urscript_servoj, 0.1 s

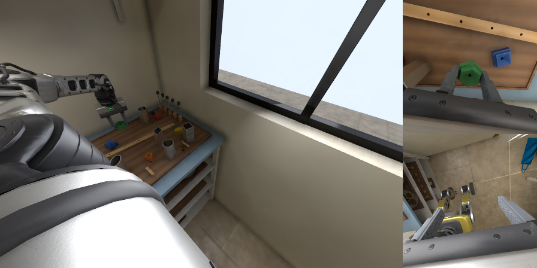R joints -4 131 43 130 -37 86 -124, 250 -205 405, 0 0 -100, 0 -100 0, 110. L joints 98 98 -122 59 -78 69 -140, 226 709 92, 1 0 -100, -99 17 -1, 43. Torso joints 460. Base. Head 43 44. Camera 101 57 538, 53 49 -69, 68 -73 0
servoj([-0.0695, 2.2878, 0.7482, 2.2710, -0.6433, 1.5006, -2.1626]) # right
rq_move(0) # right
servoj([1.7186, 1.7038, -2.1324, 1.0379, -1.3623, 1.1982, -2.4381]) # left
rq_move(155) # left
set_torso([0.460])
set_base([0.000, 0.000, 0.0000])
set_head([0.7509, 0.7600])

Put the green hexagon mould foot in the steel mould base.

servoj([1.7271, 1.7920, -1.8758, 1.1484, -1.5344, 1.4107, -2.3622]) # left
rq_move(180) # left
set_base([0.000, 0.000, 0.0002])
